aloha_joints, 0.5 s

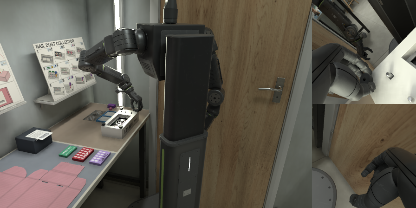R joints -19 15 -38 46 -78 -20 143, 124 -212 525, -13 22 -97, 89 -41 -22, 22, tips 12 15 104, 13 64 105, 5 37 62, -9 34 55, -18 33 49. L joints 68 24 -111 87 112 -55 -95, 355 38 835, 1 0 -100, 79 61 1, 12, tips 14 -28 104, 20 -52 106, 4 -54 105, -8 -34 48, -18 -34 43. Torso joints 828. Base. Camera -882 588 1400, 81 -46 -36, -48 -88 2
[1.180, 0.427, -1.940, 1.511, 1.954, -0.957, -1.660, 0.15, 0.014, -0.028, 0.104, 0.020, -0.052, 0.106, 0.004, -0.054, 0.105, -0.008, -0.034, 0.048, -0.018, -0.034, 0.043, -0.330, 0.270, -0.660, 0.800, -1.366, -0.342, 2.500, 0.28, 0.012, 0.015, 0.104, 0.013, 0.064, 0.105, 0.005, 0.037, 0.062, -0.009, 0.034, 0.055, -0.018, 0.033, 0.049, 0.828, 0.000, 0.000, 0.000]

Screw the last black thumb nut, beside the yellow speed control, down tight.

[1.215, 0.263, -1.987, 1.365, 1.976, -1.224, -2.039, 0.00, 0.012, -0.036, 0.102, 0.019, -0.044, 0.103, 0.004, -0.046, 0.102, -0.008, -0.036, 0.047, -0.018, -0.035, 0.043, -0.326, 0.269, -0.663, 0.791, -1.378, -0.342, 2.516, 0.28, 0.012, 0.015, 0.104, 0.012, 0.064, 0.105, 0.005, 0.036, 0.062, -0.009, 0.034, 0.055, -0.018, 0.034, 0.049, 0.829, 0.000, 0.000, 0.000]
